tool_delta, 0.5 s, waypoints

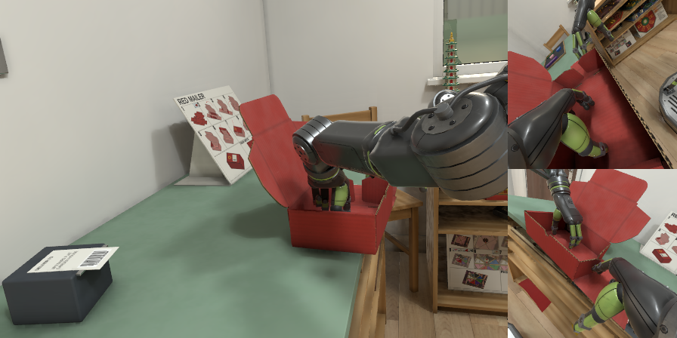R 303 315 944, -16 95 -27, -99 -16 3, 96, tips 15 -12 123, 24 103 125, 6 106 125, -10 40 66, -22 39 60. L 138 336 796, 0 100 0, -31 0 -95, 77, tips 15 0 124, 24 -93 125, 7 -91 124, -10 -40 66, -21 -39 60. Base. Camera 1132, -2 25 97, 100 10 0

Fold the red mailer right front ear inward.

R566510511524502481500t500500500i500506498m501500500r500500500l500500500 L502503512496501500504t500499500i500499501m499491503r500500500l500500499 B500500500
